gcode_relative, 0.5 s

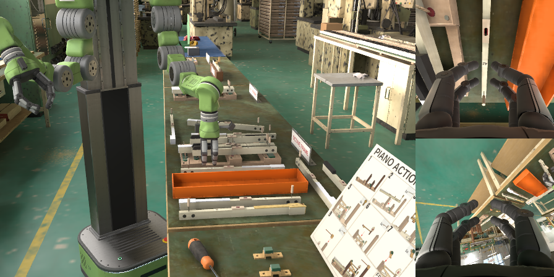R 469 -464 310, 53 24 -82, -8 97 24, 22, tips 18 -19 146, 18 19 146, -18 19 146, -18 -19 146. L 597 46 57, -1 0 -100, 85 -53 -1, 21, tips 18 18 146, 18 -19 146, -18 -18 146, -18 19 147. Base. Camera 1706 -781 634, -76 56 -34, 59 80 0

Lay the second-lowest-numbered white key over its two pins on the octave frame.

T1 G91 G1 X0.0 Y0.0 Z0.0 A0.0 B0.0 C0.0 S21.6
T2 G91 G1 X-0.4 Y-0.7 Z-27.2 A0.0 B0.0 C0.0 S11.8
T2 M100 (thumb) 0.0 -4.5 -0.7
T2 M100 (index) 0.0 5.3 -0.1
T2 M100 (middle) 0.0 4.3 -0.1
T2 M100 (ring) 0.0 -4.8 0.3
